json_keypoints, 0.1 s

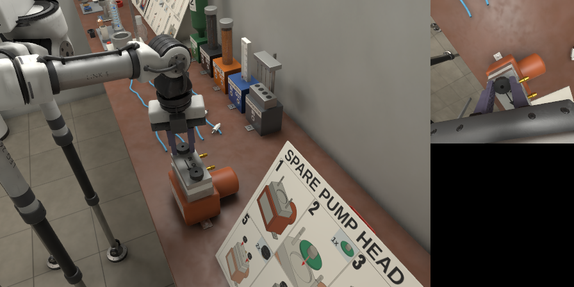R 543 -188 148, 0 1 -100, 100 6 0, 28. Base. Camera 601 -773 662, 2 75 -66, 100 -7 -5
{"arm": {"points": [542.5, -189.0, 267.6, 518.7, -189.0, 147.5, 566.8, -186.2, 147.6]}, "base": [0.0, 0.0, 0.000]}

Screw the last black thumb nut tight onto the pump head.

{"arm": {"points": [543.1, -188.6, 266.6, 513.0, -177.0, 146.7, 572.5, -198.2, 146.4]}, "base": [-0.2, -0.1, 0.000]}
